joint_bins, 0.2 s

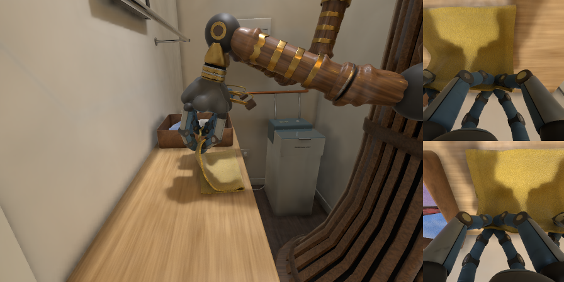R joints 1 5 -27 108 -4 -99 -20, 589 -45 977, 26 0 -97, 68 71 18, 9, tips 0 -17 178, 14 -2 176, -1 12 175, -10 1 174. L joints -31 2 13 111 -5 -98 -28, 590 98 979, 26 0 -96, -69 70 -19, 8, tips 0 16 176, 14 3 175, 0 -11 174, -10 -1 173. Torso joints 597. Base. Camera 534 632 1202, 3 -93 -36, -100 -2 -3

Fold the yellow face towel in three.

129 124 128 129 126 134 127 0 128 128 128 128 128 128 128 128 128 128 128 128 127 123 127 129 129 135 130 0 128 128 128 128 128 128 128 128 128 128 128 128 128 128 128 128
